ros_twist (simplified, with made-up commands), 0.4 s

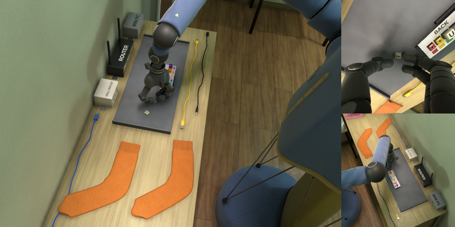R 700 99 33, 0 0 -100, -55 -84 0, 18, tips 0 -21 159, 15 19 160, -15 20 160. Camera 315 925 1098, 22 -58 -79, -89 -44 8

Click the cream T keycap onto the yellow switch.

twist: {linear: {x: -0.002, y: 0.000, z: -0.038}, angular: {x: 0.00, y: 0.00, z: 0.00}}
gripper: {position: 0.008}
thumb: {thumb_x: 0.000, thumb_y: 0.012, thumb_z: 0.000}
index: {index_x: 0.000, index_y: -0.011, index_z: 0.000}
middle: {middle_x: 0.000, middle_y: -0.015, middle_z: 0.000}
